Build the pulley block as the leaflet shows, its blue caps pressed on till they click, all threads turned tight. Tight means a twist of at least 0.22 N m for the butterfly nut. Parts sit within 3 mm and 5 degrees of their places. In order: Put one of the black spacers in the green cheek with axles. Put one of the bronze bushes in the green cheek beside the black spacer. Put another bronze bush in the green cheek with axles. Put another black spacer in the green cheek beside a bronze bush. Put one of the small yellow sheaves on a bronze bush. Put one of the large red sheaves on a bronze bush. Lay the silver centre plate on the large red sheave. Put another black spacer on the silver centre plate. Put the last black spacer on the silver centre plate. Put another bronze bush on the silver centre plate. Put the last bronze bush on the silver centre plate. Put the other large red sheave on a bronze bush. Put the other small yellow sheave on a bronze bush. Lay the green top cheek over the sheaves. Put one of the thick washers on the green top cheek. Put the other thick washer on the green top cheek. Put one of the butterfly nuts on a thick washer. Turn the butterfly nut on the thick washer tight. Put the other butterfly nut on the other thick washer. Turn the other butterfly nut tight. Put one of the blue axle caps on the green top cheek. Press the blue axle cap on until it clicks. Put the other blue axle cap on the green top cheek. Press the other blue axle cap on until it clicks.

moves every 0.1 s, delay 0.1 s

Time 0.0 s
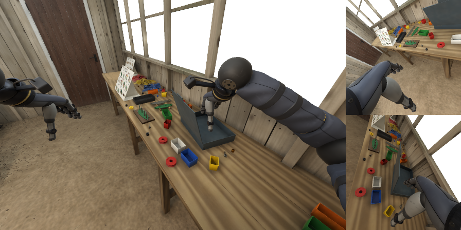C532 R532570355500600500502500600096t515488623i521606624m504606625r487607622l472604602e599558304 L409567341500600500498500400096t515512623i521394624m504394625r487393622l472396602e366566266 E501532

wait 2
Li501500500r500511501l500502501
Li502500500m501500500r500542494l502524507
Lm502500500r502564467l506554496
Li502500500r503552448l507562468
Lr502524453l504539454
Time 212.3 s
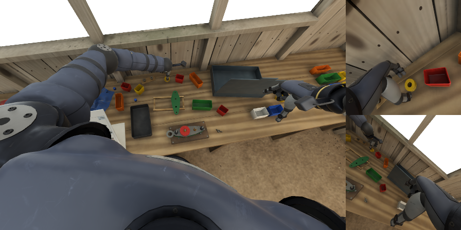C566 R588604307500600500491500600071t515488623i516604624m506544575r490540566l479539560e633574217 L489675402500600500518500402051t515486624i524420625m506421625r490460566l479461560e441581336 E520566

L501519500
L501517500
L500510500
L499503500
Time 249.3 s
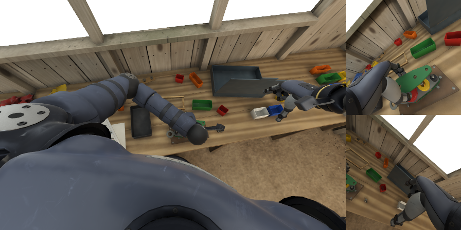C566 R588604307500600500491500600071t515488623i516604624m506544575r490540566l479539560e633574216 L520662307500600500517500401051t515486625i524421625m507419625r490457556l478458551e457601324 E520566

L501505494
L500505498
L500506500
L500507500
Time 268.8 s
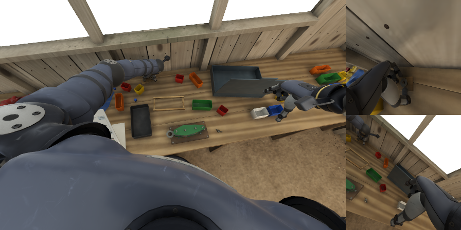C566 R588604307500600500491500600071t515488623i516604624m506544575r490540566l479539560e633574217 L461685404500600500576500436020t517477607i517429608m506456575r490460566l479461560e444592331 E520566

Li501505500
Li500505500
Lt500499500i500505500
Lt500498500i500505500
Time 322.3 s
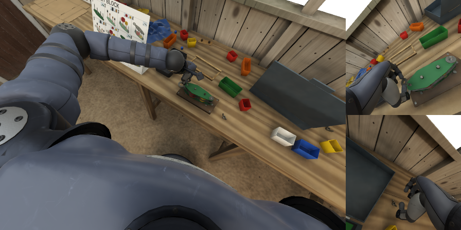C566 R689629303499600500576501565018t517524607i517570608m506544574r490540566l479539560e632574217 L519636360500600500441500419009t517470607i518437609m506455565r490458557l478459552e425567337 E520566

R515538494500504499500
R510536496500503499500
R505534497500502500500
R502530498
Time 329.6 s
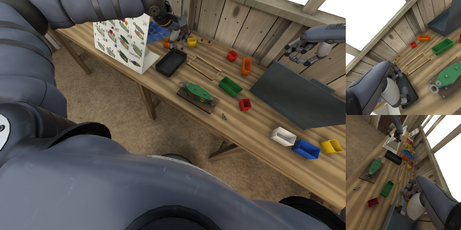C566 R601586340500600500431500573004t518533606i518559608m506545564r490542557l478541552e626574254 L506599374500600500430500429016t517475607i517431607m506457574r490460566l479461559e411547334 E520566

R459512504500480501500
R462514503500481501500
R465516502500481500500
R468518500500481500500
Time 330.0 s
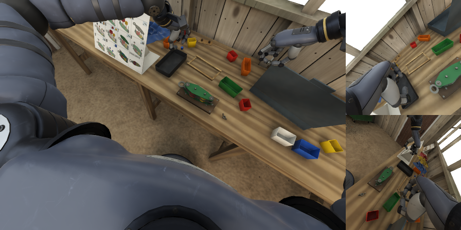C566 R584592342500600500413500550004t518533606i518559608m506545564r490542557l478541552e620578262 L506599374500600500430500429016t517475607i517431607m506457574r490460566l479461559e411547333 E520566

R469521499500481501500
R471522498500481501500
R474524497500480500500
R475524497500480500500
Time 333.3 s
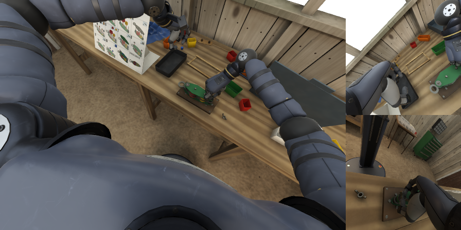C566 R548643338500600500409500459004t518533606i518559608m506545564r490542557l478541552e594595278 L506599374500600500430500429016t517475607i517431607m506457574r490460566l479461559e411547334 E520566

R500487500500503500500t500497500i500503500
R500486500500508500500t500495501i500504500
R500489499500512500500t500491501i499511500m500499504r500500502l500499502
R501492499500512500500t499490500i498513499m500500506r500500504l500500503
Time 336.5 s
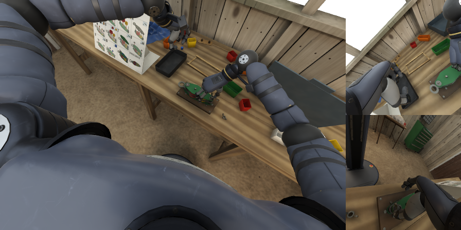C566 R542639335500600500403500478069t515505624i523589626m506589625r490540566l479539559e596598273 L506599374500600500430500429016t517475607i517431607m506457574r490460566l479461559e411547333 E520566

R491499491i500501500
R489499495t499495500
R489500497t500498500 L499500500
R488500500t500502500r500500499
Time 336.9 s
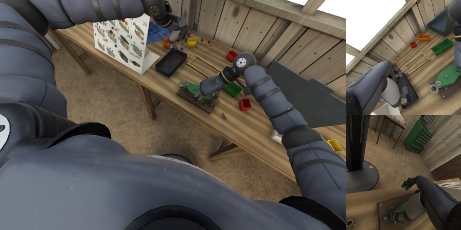C566 R539639332500600500402500478077t515498624i523590626m506590625r490540567l478539560e597600272 L506599374500600500430500429016t517475607i517431607m506457574r490460566l479461559e411547334 E520566

R488500502t500505500
R490500505t498508500
R491500508t496509500
R494500511t495508500
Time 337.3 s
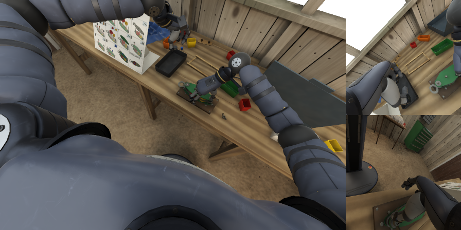C566 R535639333500600500402500478075t520500624i523590626m507591625r490540566l478539560e594600273 L506599374500600500430500429016t517475607i517431607m506457574r490460566l479461559e411547334 E520566

R498500513t493506500
R502500512
R505500511t494501500
R508500509t495499500
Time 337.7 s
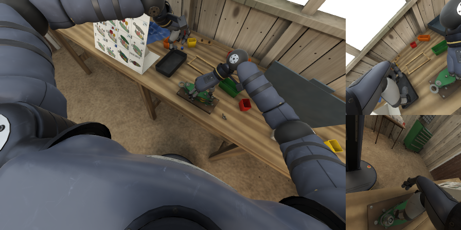C566 R534639337500600500402500478067t516508624i523590626m507591625r490540566l478539560e592599276 L506599374500600500430500429016t517475607i517431607m506457574r490460566l479461559e411547334 E520566

R510500506t496497500
R511500503t497495500
R512500500t499493500
R511500496t501493500
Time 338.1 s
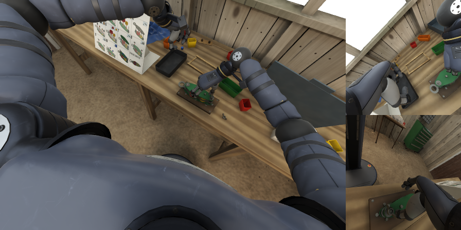C566 R538639339500600500402500478067t511508624i523590626m506591625r490540566l478539560e592598277 L506599374500600500430500429016t517475607i517431607m506457574r490460566l479461559e411547333 E520566

R510501493t502493500
R507501491t503494500
R504500490t504494500
R501500489t506496500
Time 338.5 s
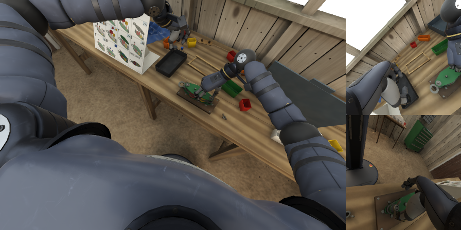C566 R541639336500600500403500478072t510503624i523590626m506591625r490540566l478539560e595598274 L506599374500600500430500429016t517475607i517431607m506457574r490460566l479461559e411547333 E520566

R497500489
R495500490t507500500
R492500491t507502500
R490500494t506504500e501500499
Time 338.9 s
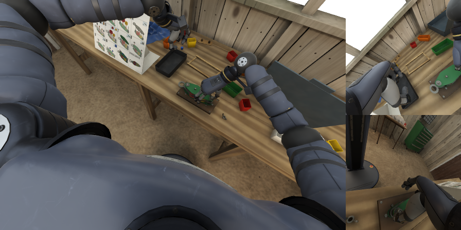C566 R540639332500600500403500478078t513498624i523590626m506591625r490540566l478539560e597600272 L506599374500600500430500429016t517475607i517431607m506457574r490460566l479461559e411547333 E520566

R488500497t505505501
R488499501t503506501
R488499504t501506501
R490500507t499508501
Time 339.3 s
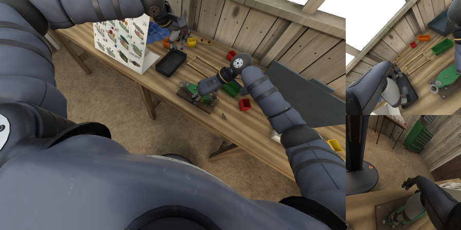C566 R536639332500600500403500478077t520498624i523590626m506591625r490540566l478539560e596600272 L506599374500600500430500429016t517475607i517431607m506457574r490460566l479461559e411547334 E520566

R492500509t497509501
R495499511t494508500
R499499512t492505500
R502500512t492503499
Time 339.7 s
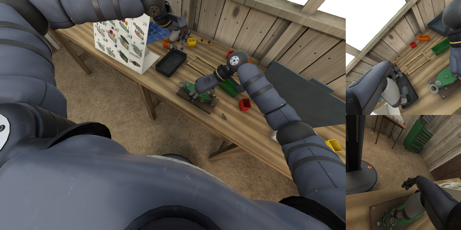C566 R534639336500600499402500478068t521507625i523590626m506591625r490540566l478539560e593599276 L506599374500600500430500429016t517475607i517431607m506457574r490460566l479461559e411547334 E520566

R505500511t491500499
R508500508t492498499
R511500505t494495500
R512500502t497494500
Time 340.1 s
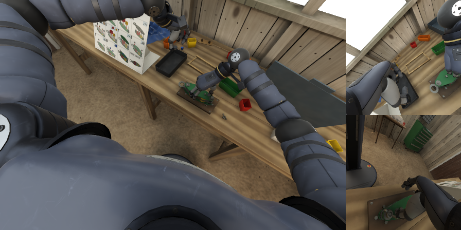C566 R536639339500600500402500478065t513510624i523590626m506591625r490540566l478539560e592598277 L506599374500600500430500429016t517475607i517431607m506457574r490460566l479461559e411547334 E520566

R511500499t499493500
R510500495t501493500
R508500492t503493500
R505501490t504494500
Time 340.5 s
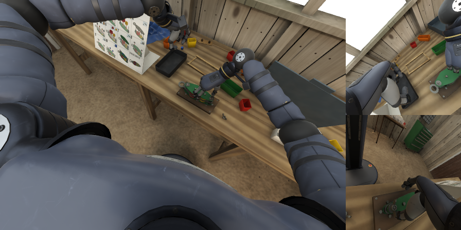C566 R541639338500600500403500478070t510505624i523590626m506591625r490540566l478539560e594598276 L506599374500600500430500429016t517475607i517431607m506457574r490460566l479461559e411547333 E520566

R502501489t505495500
R499500489t506496500
R497500490t507498500
R494500491t508500500
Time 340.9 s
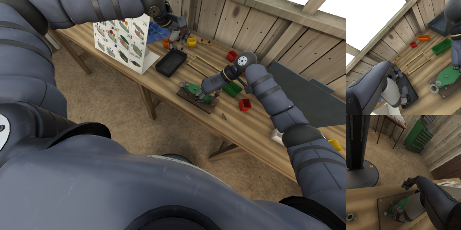C566 R541640333500600500403500477076t511499624i523590626m506591625r490540566l478539560e597599272 L506599374500600500430500429016t517475607i517431607m506457574r490460566l479461559e411547333 E520566

R491500493t507502500
R488500496t506504500
R487500499t504505500
R487499502t502506501
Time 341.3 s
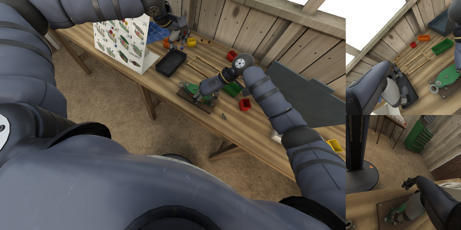C566 R538640332500600500403500478077t518499624i523590626m506591625r490540566l478539560e596600272 L506599374500600500430500429016t517475607i517431607m506457574r490460566l479461559e411547333 E520566

R489499505t500506501
R491499508t498506501
R493500509t495507500
R495500507t492506500
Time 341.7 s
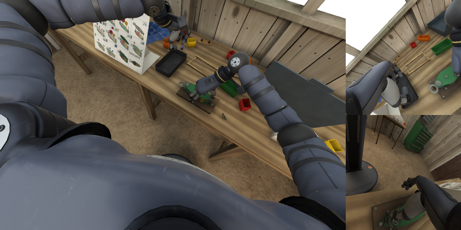C566 R534640334500600499402500478073t523503625i523590626m506591625r490540566l478539560e594600274 L506599374500600500430500429016t517475607i517431607m506457574r490460566l479461559e411547334 E520566

R498499505t491504500
Rt492502500
R499499502t493500500
Rt494498500
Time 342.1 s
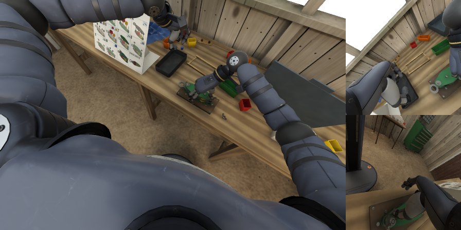C566 R534640335500600500402500478067t517508625i523590626m506591625r490540566l478539560e593600275 L506599374500600500430500429016t517475607i517431607m506457574r490460566l479461559e411547334 E520566

R500500503t494497500
R501500507t495497499
R503499510t496496499
R505499510
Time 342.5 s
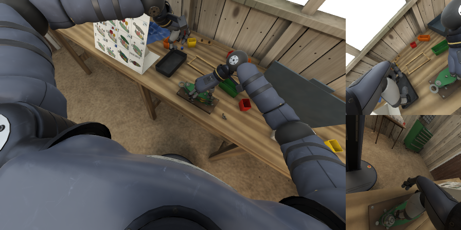C566 R534640337500600500402500478068t513507625i523590626m506591625r490540566l478539560e592599276 L506599374500600500430500429016t517475607i517431607m506457574r490460566l479461559e411547334 E520566

R508500508t498495499
R510500505t499494499
R511500502t501494500
R511500498t502494500
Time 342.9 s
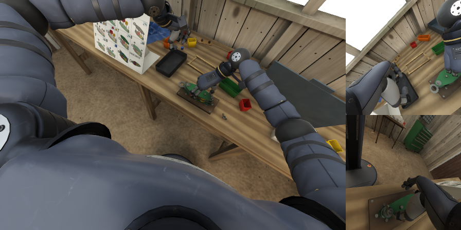C566 R537640339500600500403500478070t511505624i523590626m506591625r490540566l478539560e592598277 L506599374500600500430500429016t517475607i517431607m506457574r490460566l479461559e411547333 E520566

R510501495t503495500
R508501492t504497500
R506500491t505497500
R503500490t506498500
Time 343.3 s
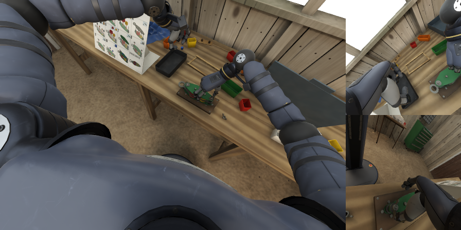C566 R541640337500600500403500478074t511501624i523590626m506591625r490540566l478539560e595598275 L506599374500600500430500429016t517475607i517431607m506457574r490460566l479461559e411547333 E520566

R499500489t506499500
R496500489t506500500
R494500491t505502500
R492500493t505503501
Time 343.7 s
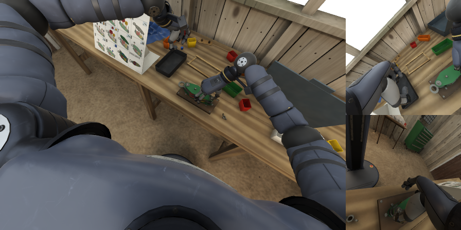C566 R541640333500600500403500478076t514499624i523590626m506591625r490540566l478539560e597600272 L506599374500600500430500429016t517475607i517431607m506457574r490460566l479461559e411547333 E520566

R489500495t504504501
R488500498t503505501
R488499502t502508501
R489499505t501509501
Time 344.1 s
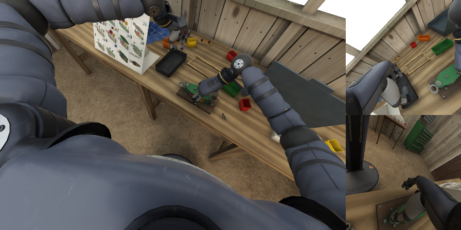C566 R537640331500600500403500478077t518498624i523590626m506591625r490540566l478539560e596601272 L506599374500600500430500429016t517475607i517431607m506457574r490460566l479461559e411547333 E520566

R490500508t499509500
R492500510t496508500
R496499511t494506500
R500500512t492504500
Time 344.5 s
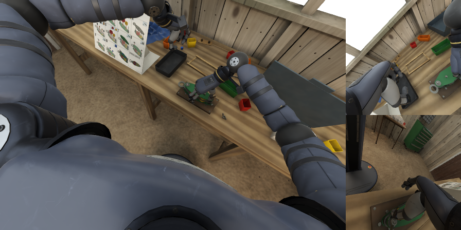C566 R534640335500600499402500478070t521505624i523590626m506591625r490540566l478539560e593600275 L506599374500600500430500429016t517475607i517431607m506457574r490460566l479461559e411547334 E520566

R503500512t492502500
R506500510t492500500
R509500507t493497500
R511500504t495495500
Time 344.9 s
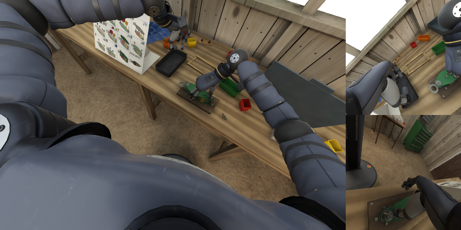C566 R536640338500600500402500478065t515511625i523590626m506591625r490540566l478539560e592599277 L506599374500600500430500429016t517475607i517431607m506457574r490460566l479461559e411547334 E520566

R512500501t497493499
R511500498t499492499
R509500495t501492499
R507500492t503493500
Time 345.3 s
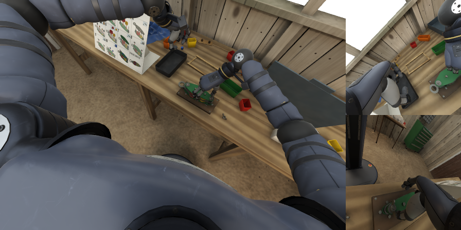C566 R540640338500600500403500478069t510506624i523590626m506591625r490540566l478539560e593598276 L506599374500600500430500429016t517475607i517431607m506457574r490460566l479461559e411547333 E520566

R504500490t505494500
R502500489t506495500
R498500489t507497500
R495500490t507499500
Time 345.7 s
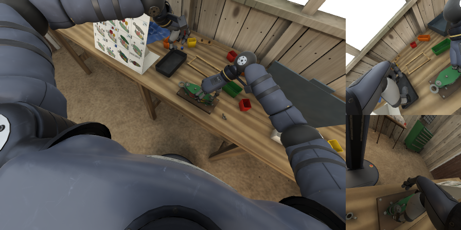C566 R541640334500600500403500477076t511500624i523590626m506591625r490540566l478539560e596599273 L506599374500600500430500429016t517475607i517431607m506457574r490460566l479461559e411547333 E520566

R496500492t507502501
R500500496t506503501
R505500501t505504501
R507500507t503506501
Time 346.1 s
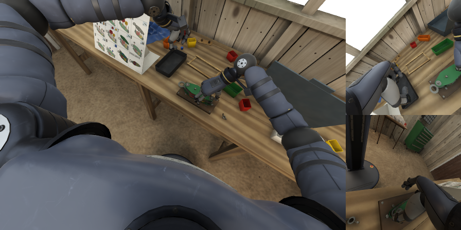C566 R541640332500600500403500477076t517499624i523590626m506591625r490540566l478539560e597600271 L506599374500600500430500429016t517475607i517431607m506457574r490460566l479461559e411547333 E520566

R507499509t500504500
Rt497502500
hold
R500500500
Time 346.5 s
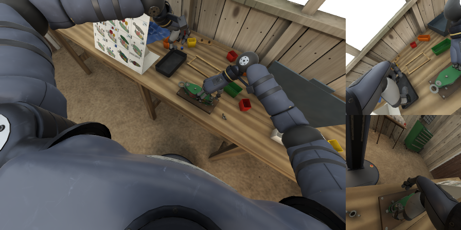C566 R543640334500600500403500478072t517504625i523590626m506591625r490540566l478539560e597599272 L506599374500600500430500429016t517475607i517431607m506457574r490460566l479461559e411547333 E520566

hold
Rt499500500
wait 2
R505500501t500506500i500495500m500493501
R509499503t500511500i500489500m500488501
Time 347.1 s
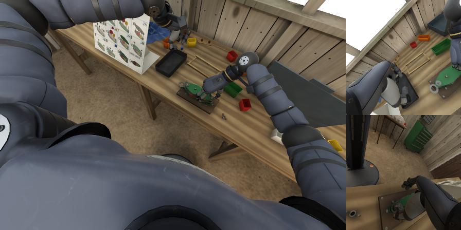C566 R543640335500600500403500478072t515504625i523590626m506590625r490540566l478539560e597599272 L506599374500600500430500429016t517475607i517431607m506457574r490460566l479461559e411547333 E520566

R511499503t500511500m500488500
R510500503500501500500t500510500i500489500m500487500
R508500503500503500500t500510500i500488500m500487500e506496498
R505500502500504500500t500509500i500487500m500488500
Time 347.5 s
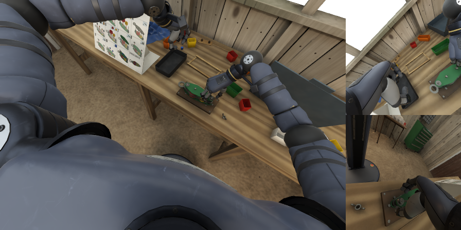C566 R548640336500600500402500479045t515516625i524577626m506575626r490540566l478539560e598598272 L506599374500600500430500429016t517475607i517431607m506457574r490460566l479461559e411547333 E520566

R502501500500505500500t500510500i500487500m500488500
R500502499500505500500t500511500i500493500m500494500
Rt500505499i500498499m500499499
R500500500501503500500t501513496i499491497m499492496r500500499l501500499
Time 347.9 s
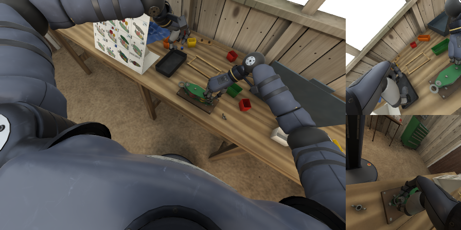C566 R548641336500600500401500486020t515528625i524563626m506563626r490540566l478539560e600598271 L506599374500600500430500429016t517475607i517431607m506457574r490460566l479461559e411547334 E520566

R500500500500515500500t501515495i499489497m499490496r500500497l501500497
R499500500500529500500t501514496
R499500499500536500500t501513496i499495499m500491497r500500497
R499500499500537500500t502514495i499496499m500490496r500501498l500501498
